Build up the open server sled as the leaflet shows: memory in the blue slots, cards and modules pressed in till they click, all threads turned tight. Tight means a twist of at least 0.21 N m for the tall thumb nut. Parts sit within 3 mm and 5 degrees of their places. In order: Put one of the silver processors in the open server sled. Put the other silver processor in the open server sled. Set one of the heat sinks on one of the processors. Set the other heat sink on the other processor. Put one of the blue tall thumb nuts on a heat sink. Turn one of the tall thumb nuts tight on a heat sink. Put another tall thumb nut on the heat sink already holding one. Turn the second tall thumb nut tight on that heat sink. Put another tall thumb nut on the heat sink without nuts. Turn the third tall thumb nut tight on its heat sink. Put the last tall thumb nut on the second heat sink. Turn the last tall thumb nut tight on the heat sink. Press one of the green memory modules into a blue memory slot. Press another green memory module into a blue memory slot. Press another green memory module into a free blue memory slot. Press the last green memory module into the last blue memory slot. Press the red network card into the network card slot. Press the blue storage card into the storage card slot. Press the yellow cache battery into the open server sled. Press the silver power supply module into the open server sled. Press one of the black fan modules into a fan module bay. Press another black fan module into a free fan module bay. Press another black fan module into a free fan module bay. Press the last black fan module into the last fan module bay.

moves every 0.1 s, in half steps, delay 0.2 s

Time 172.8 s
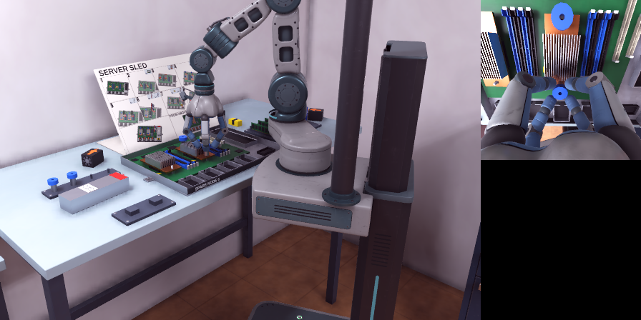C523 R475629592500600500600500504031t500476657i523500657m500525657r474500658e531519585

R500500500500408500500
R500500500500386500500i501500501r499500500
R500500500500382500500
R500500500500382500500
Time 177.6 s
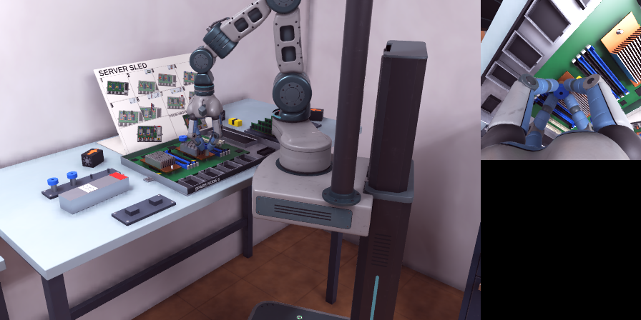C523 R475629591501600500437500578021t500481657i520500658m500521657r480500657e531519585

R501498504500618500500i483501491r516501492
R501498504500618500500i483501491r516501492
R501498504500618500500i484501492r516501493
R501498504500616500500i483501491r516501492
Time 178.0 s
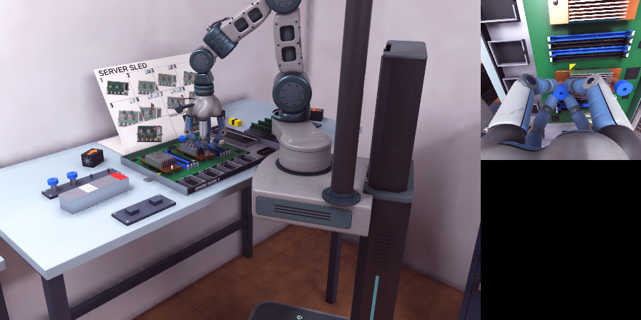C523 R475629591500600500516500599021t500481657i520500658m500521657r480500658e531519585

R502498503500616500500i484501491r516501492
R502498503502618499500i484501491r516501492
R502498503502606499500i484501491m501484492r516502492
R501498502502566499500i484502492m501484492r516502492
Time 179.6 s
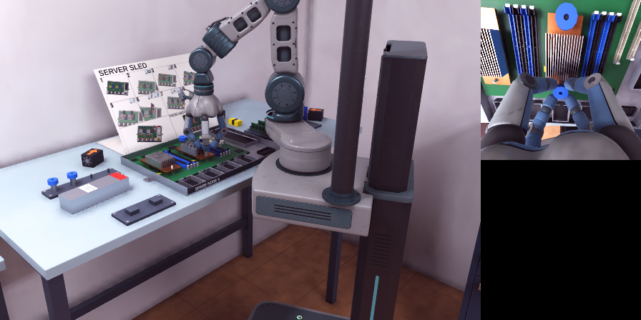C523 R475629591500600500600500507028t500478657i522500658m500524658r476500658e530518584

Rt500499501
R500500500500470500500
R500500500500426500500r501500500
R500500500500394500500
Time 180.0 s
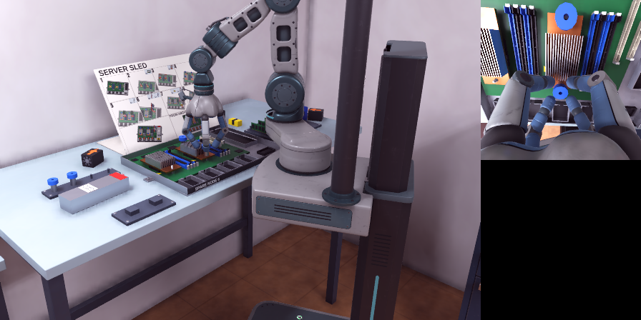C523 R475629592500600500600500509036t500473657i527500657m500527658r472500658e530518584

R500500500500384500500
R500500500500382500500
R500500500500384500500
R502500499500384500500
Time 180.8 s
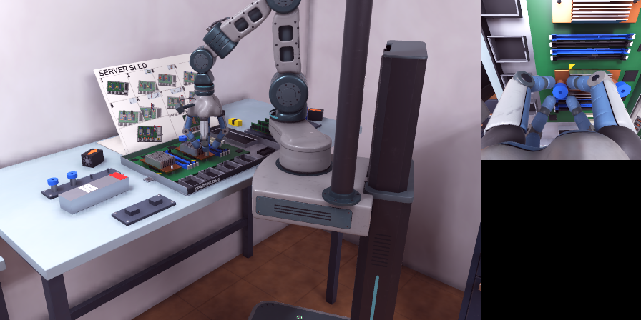C523 R475629592500600501489499599035t500473658i527500657m500527658r473500658e531519585

R500498500498384501500
R500498500500384500500
R500500500500382500500
R500500500500382500500
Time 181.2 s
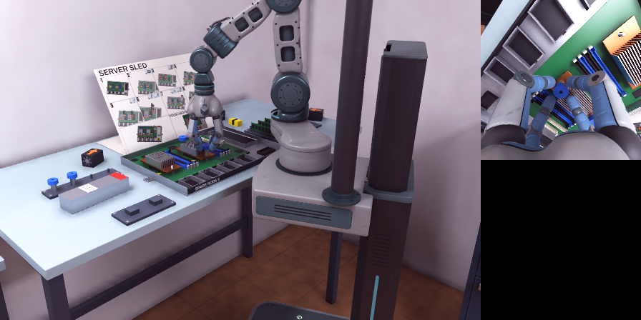C523 R475628591500600500419500559035t500473658i527500657m500527658r473500658e531519585

R500500500499382498500
R500500500502384499500
R500500500500384500500
R500500500500384500500
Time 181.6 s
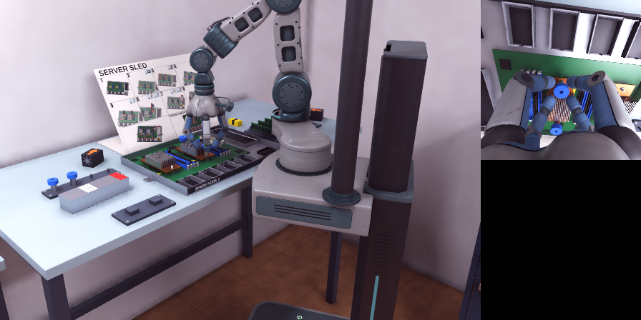C523 R475629591500600500402500478035t500473658i527500657m500527658r473500658e531519585

R500500500500382500500
R500500500500382500500
R500500500500382500500
R500500500500384500500
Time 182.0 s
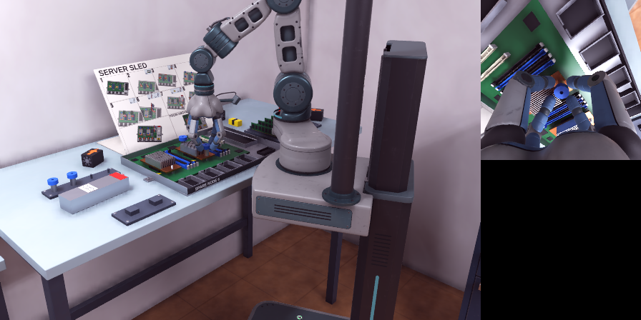C523 R475629591500600500451500413035t500473658i527500657m500527658r473500658e531519585

R500500500500384500500
R500500500500384500500
R500500500500382500500t500501500i499500500m500499500r502500500
R500500500500382500500t500505500i495500500m500495500r506500500
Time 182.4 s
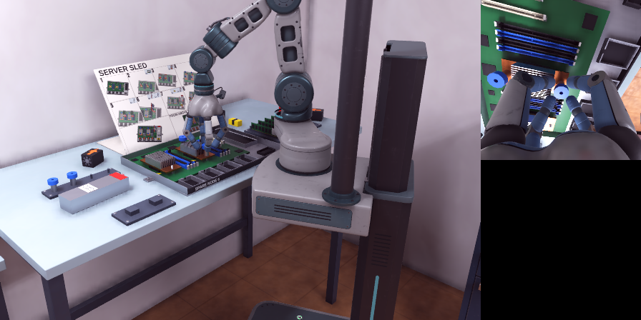C523 R475629591500600500532500405035t500473658i527500657m500527658r473500658e531519586

R500500500500384500500t500505500
R500500500500442500500t500505500i495500500m500495500r506500500
R500500500501530502500t500505500i495500500m500495500e504504502
R500502500501594502500t500505500i495500500m500499500r501500499
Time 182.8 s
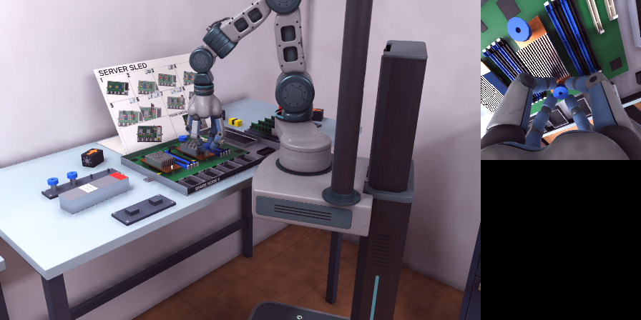C523 R475629591501600500591499458027t500478658i523500658m500523658r477500658e531519586

R501502502500616500500t500501499i498500499m500498499r504500498
R500502500500618500500t500504497i494500496m500492496r510500495
R500500500500616500500t500508496i488500494m500485493r516500493
R500500500500616500500t500510495i485500492m500483492r517500492
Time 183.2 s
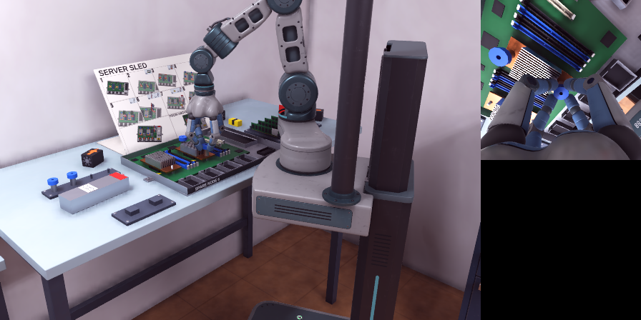C523 R475629592500600500548500412024t500480658i521500658m500523658r478500658e531519586

R500498500500616500500i486500493
R500498500500616500500
R500498500500618500500i486500493
R498498501500618500500
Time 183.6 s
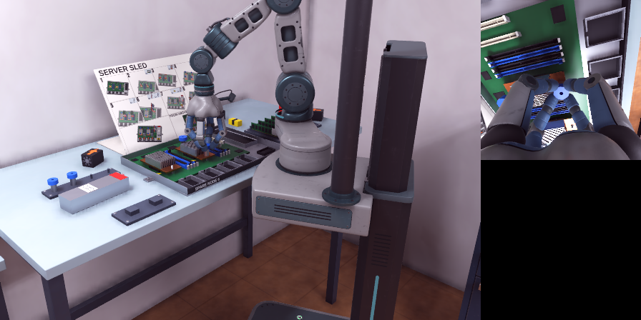C523 R475629591500600500468500405021t500481657i520500657m500521657r480500657e531519586

R498498501500616500500e502504503
R498498501500616500500
R498498501500616500500
R498498501500618500500
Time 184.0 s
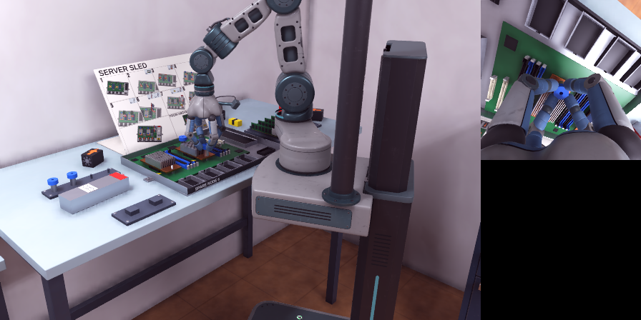C523 R475629591500600500408500460021t500481657i520500657m500521657r480500657e531519586

R498498501500618500500
R499498503500618500500
R499498503500616500500
R499498503500616500500
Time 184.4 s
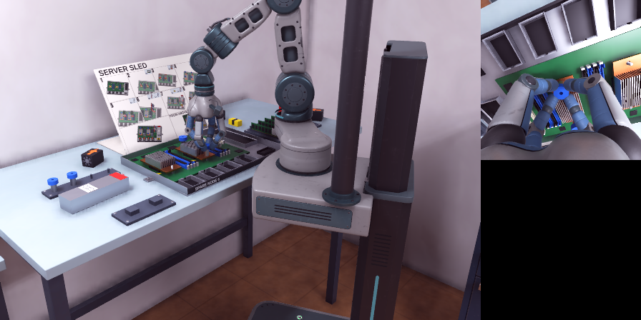C523 R475629591500600500409500542021t500481657i520500657m500520657r480500657e531519586

R499498503500618500500
R499498503500618500500
R499498503500616500500
R499498503500616500500e502502503
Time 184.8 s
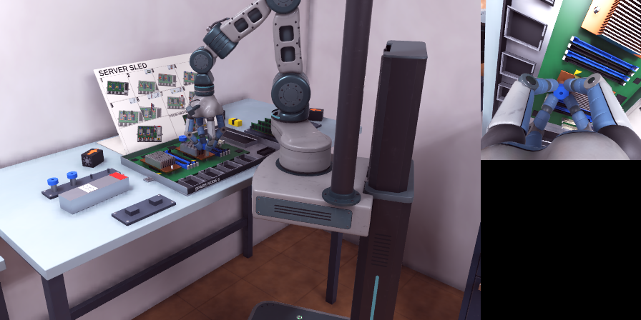C523 R475629591500600500470500595021t500481657i520500657m500520657r480500657e531519585

R499498503500618500500
R501498504500618500500
R499498503502618499500
R502498503502616499500
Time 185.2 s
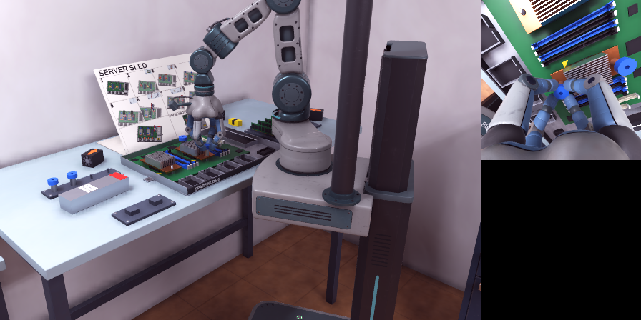C523 R475629591500600500551500586021t500481657i520500657m500521657r480500657e531519585

R502498503500616500500
R501498502500588500500
R501498502500544500500
hold
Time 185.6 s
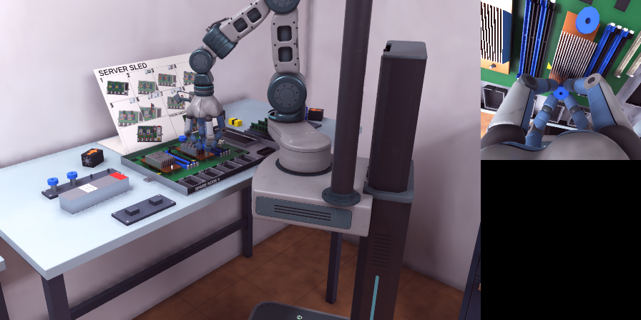C523 R475629591500600500598500522021t500481657i520500657m500521657r480500658e530519584

hold
Rt500508496i487500494m500485493r515500493
R501496502t500504498i494500497m500493497r507500497
R501496502500492500500t500499500i501500500m500501500r499500500
R501496502500452500500t500498500i502500500m500502500r498500500
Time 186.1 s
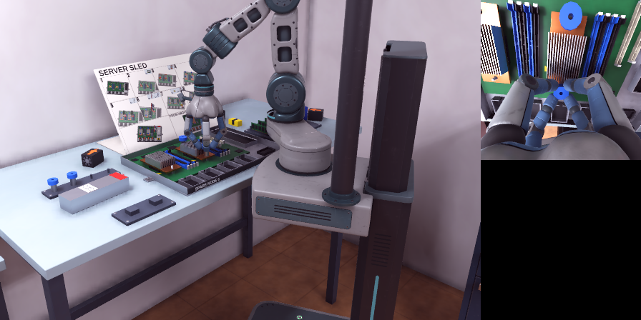C523 R475629591500600500599500511021t500481657i520500657m500521657r480500658e530519584

R501496502500410500500t500496500i504500500m500504500r496500500
R501498502500388500500t500495500i506500500m500505500r495500499
R500500500500382500500t500494500i505500500r495500499
R502500499500382500500r497500499
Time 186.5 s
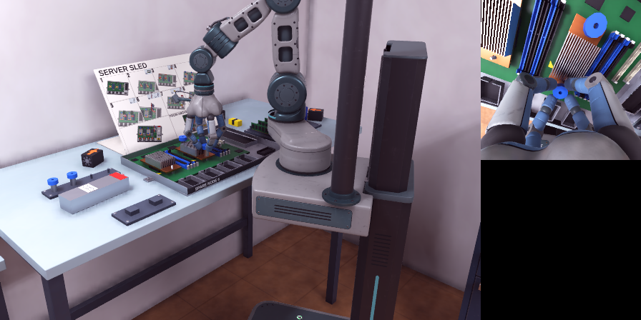C523 R475628592500600500586500551028t500477657i523500657m500524658r476500658e531519584

R500500500500382500500t500499500r499500500
R500500500500382500500
R500500500500384500500i500500501
R500500500500384500500
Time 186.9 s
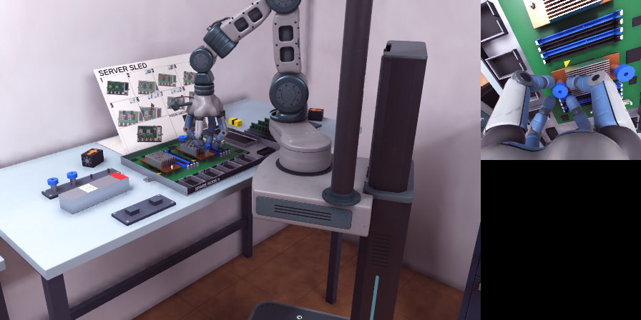C523 R475629592500600500519500598036t500473657i527500657m500527658r472500657e531519585

R500500500500384500500
R500500500500382500500
R500500500500382500500
R500500500500382500500
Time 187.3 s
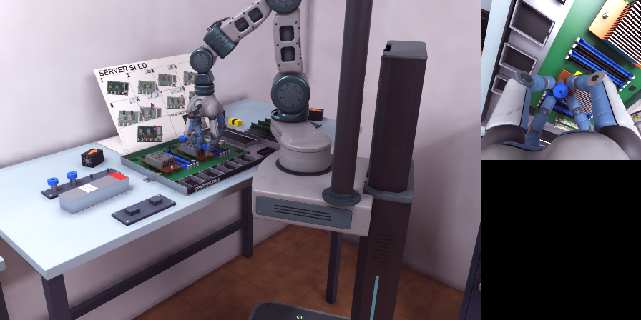C523 R475629592500600500440500580035t500473657i527500658m500527658r473500657e531519585

R500500500500384500500
R500500500500384500500
R500500500502384499500
R500500500502382499500
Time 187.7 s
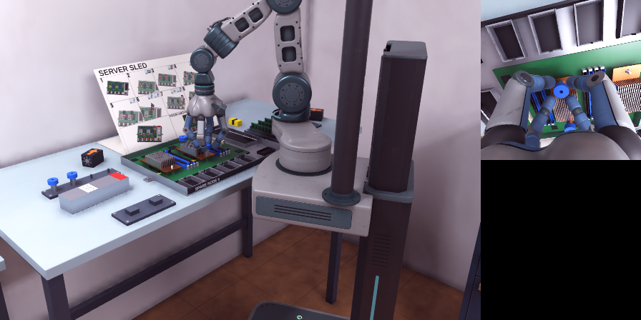C523 R475629592500600500400500508035t500473657i527500658m500527658r473500657e532519585

R500500500500382500500
R500500500499382498500
R500500500500384500500
R499500498500384500500
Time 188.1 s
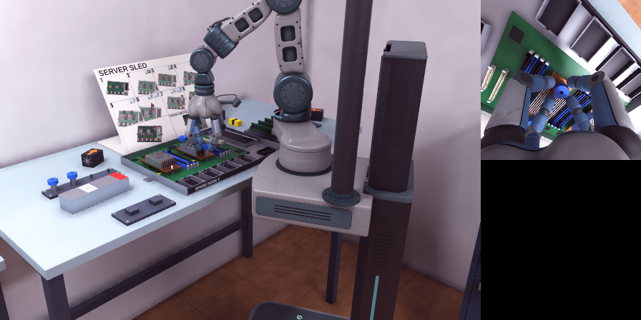C523 R475629592500600500428500431035t500473657i527500658m500527658r473500657e532519585

R500498500500384500500
R500498500500382500500
R500500500500382500500
R500500500500384500500
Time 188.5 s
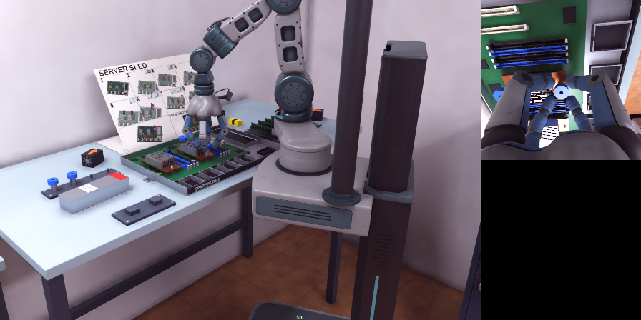C523 R475628592500600500503500400035t500473657i527500658m500527658r473500657e531519586

R500500500500384500500t500504501i494500500m500494500r505500500
R500500500500382500500
R500500500500398500500t500505500i494500500r505500500
R500502500500474500500t500506500i494500500m500494500r505500500
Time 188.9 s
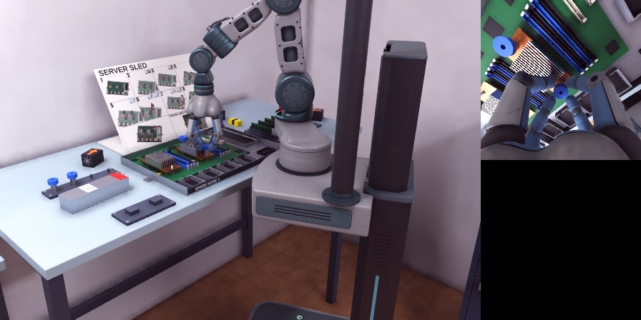C523 R475629591501600500577499436031t500475658i524500658m500525658r474500657e531519586

R500502500501556502500t500506500i494500500m500499500r502500500
R500502500501602502500t500502499i496500498m500496498r503500499
R500502500500612500500t500504497i491500495m500490495r509500496e502504503
R500500500500612500500t500507495i486500492m500484492r514500493
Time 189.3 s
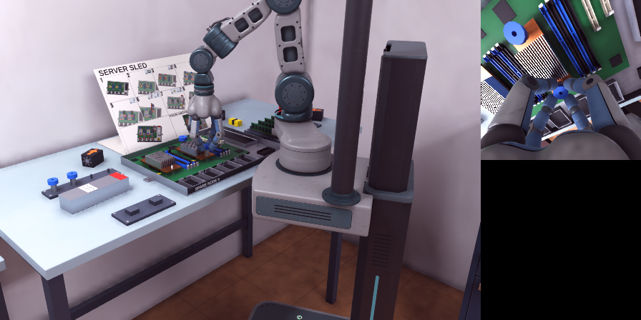C523 R475629592500600500578500438023t500480658i520500659m500522659r478500658e531519586

R500500500500610500500t500509495i484500491m500483491r515500492
R498500501500610500500i485500492
R498498501500612500500m500484492
R498498501501612502500
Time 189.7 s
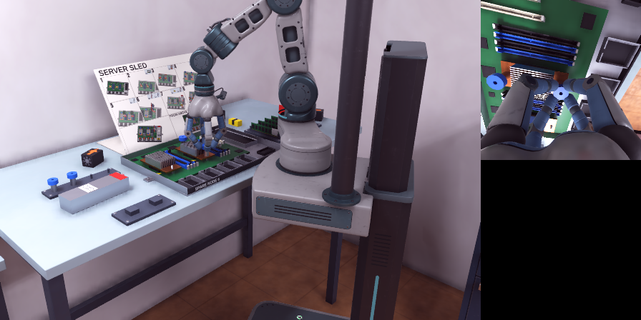C523 R475629591501600500510500401021t500481656i519500657m500521657r479500657e532520586

R498498501500612500500
R498498501500612500500
R498498501500612500500
R498498501501610502500
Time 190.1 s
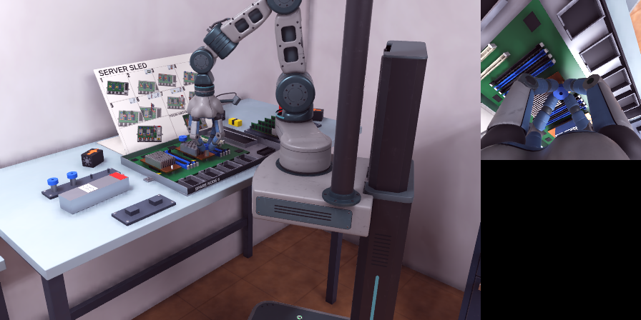C523 R475629591501600500436500423021t500481656i519500657m500521657r479500657e531519586

R497498502501610502500
R498498504500612500500
R498498504500612500500e501502504
R498498504500612500500
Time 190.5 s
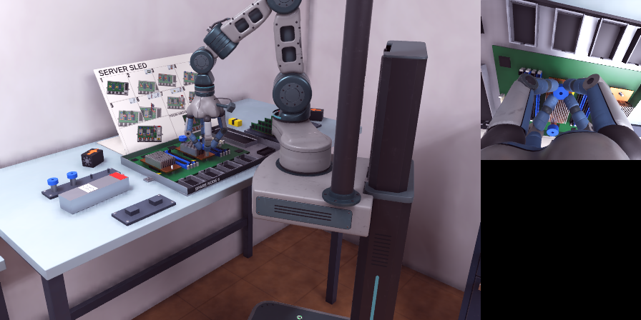C523 R475629591500600500400500492021t500481656i519500657m500521657r480500657e531519585

R501498504500610500500
R499498503500594500500
R501498504500578500500
R501498504500570500500
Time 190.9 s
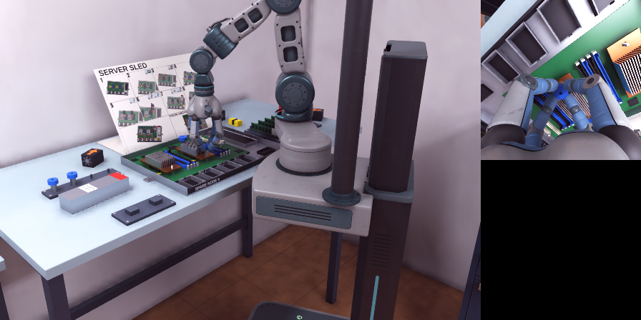C523 R475629591500600500423500564021t500481657i519500657m500520657r479500657e531519586

R501498504502568499500
R501498504502568499500
R501498504500568500500
R501498504500568500500
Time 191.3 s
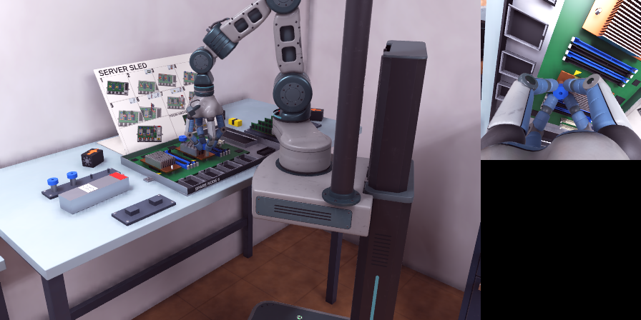C523 R475629591500600500463500593021t500481657i519500657m500520657r479500657e531519585

R502498503500566500500
R502498503500566500500
R502498503500564500500
R502498503500542500500
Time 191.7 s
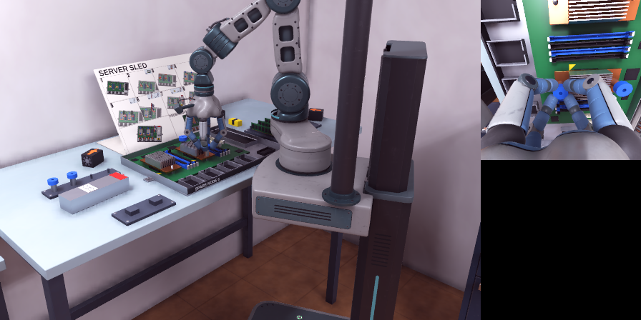C523 R475629591500600500510500599021t500481657i519500657m500520657r479500657e531519585

hold
hold
hold
R502498503501528497500
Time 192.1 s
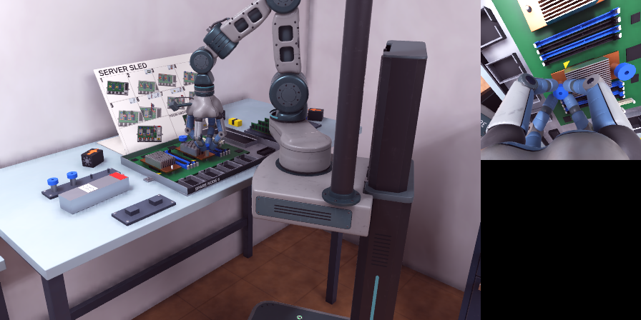C523 R475629591499600500534500594021t500481656i519500657m500520657r479500657e531519585

R502498503501554497500
R502498503500566500500
R502498503500564500500t500508497i486501493r515501493e503502505
R501498502500542500500i486501493r515501493
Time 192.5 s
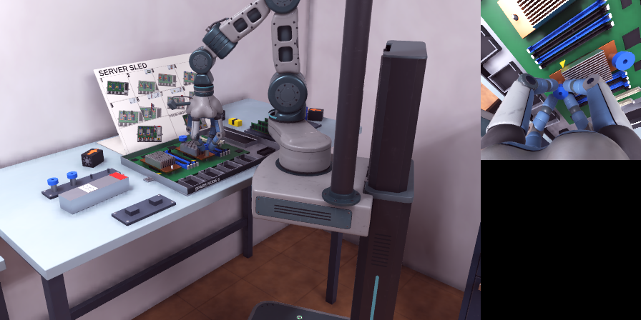C523 R475629591500600500555500584021t500481656i518500657m500520657r479500657e530519585

Ri486501493r515501493
R501498502499504498500t500508496i486501493m500485493r515501493
Ri486501493r515501493
Ri486501493r515501493
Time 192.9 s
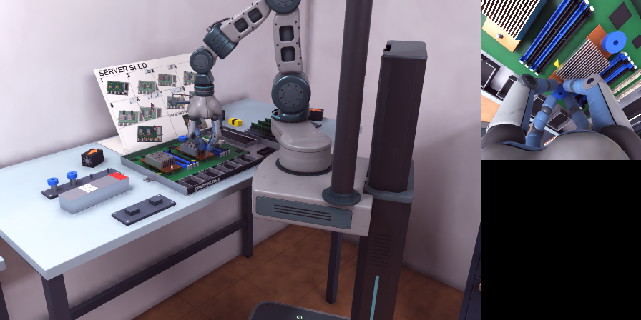C523 R475629591500600500573500568021t500480657i519500657m500520657r479500657e531519585

R503498501502516499500i486501493r515501493
R503498501502544499500i486501493r515501492
R503498501500548500500i486501493r515501492
R503498501500528500500i486501493r515501493
